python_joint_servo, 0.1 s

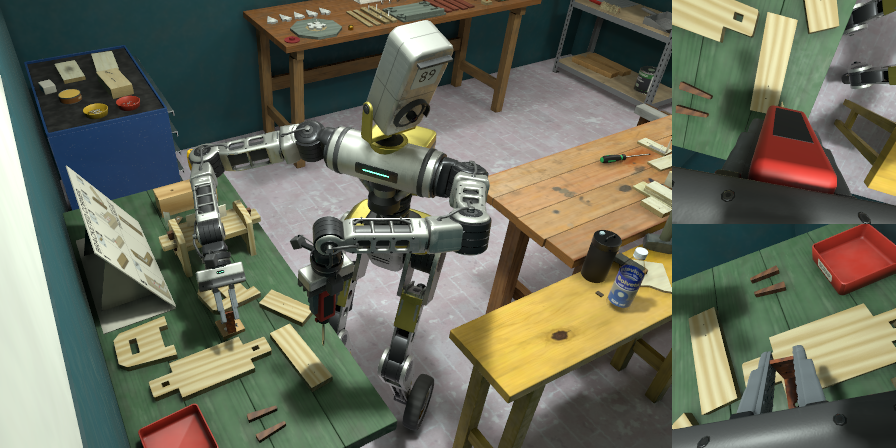R joints 67 61 -76 103 84 -39 -8, 536 -186 944, 51 54 -67, 73 -69 0, 19. L joints 106 18 -96 78 109 -89 -59, 482 40 1047, -4 -8 -100, -88 48 0, 42. Torso joints 410. Base. Camera 1275 452 1988, -70 -34 -63, -45 90 1
right.servo_j([1.178, 1.063, -1.332, 1.801, 1.471, -0.679, -0.144])
right.gripper.move(0.019)
left.servo_j([1.845, 0.312, -1.675, 1.365, 1.905, -1.562, -1.029])
left.gripper.move(0.042)
torso.move(0.410)
base.move(0.000, 0.000, 0.000)

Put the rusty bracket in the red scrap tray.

right.servo_j([1.202, 1.001, -1.320, 1.672, 1.326, -0.693, 0.060])
right.gripper.move(0.000)
left.servo_j([1.846, 0.313, -1.674, 1.365, 1.906, -1.563, -1.030])
left.gripper.move(0.032)
